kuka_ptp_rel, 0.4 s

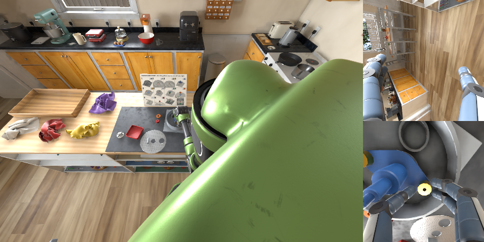R joints 40 -1 98 12 -58 162, 433 -492 73, 0 1 -100, -91 42 0, 27, tips 0 -23 145, 12 21 146, -12 22 147. L joints 30 -17 140 0 -107 0, 408 408 266, 71 41 -57, -49 -28 -82, 126, tips 0 75 145, 12 -74 147, -12 -74 147. Torso joints 768. Base. Head -54 56. Camera 74 -58 922, 33 -45 -83, -81 -59 0

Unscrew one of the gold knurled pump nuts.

R: PTP_REL {A1 0.20, A2 0.09, A3 -0.10, A4 0.81, A5 -0.34, A6 -1.38}
R: GRIP(19.1)
R: SET_thumb({thumb_x 0.0, thumb_y 3.7, thumb_z 0.1})
R: SET_index({index_x 0.0, index_y -3.3, index_z 0.1})
R: SET_middle({middle_x 0.0, middle_y -5.3, middle_z -0.9})
